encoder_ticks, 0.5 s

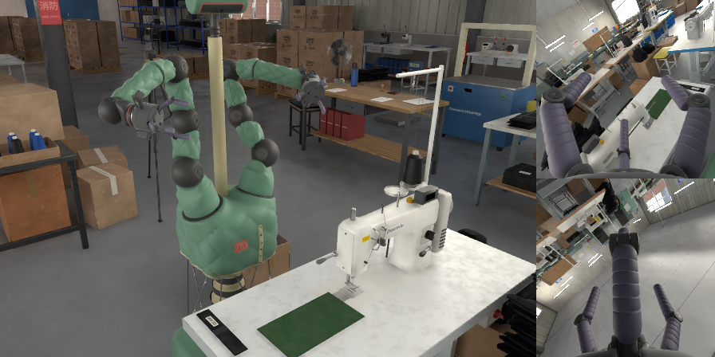R joints 60 -36 8 120 75 90 75, 323 -319 591, 84 54 -9, -54 84 7, 102. L joints 37 -51 9 132 73 73 78, 303 199 595, 78 -62 -7, -62 -79 -2, 102. Torso joints 178. Camera 1444 -875 913, -74 56 -37, 60 80 0
2735,1634,2138,3419,2896,3069,2897,102,2464,1467,2146,3545,2877,2876,2939,102,178

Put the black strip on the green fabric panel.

2737,1636,2135,3425,2896,3070,2891,102,2467,1465,2151,3546,2878,2878,2935,102,128
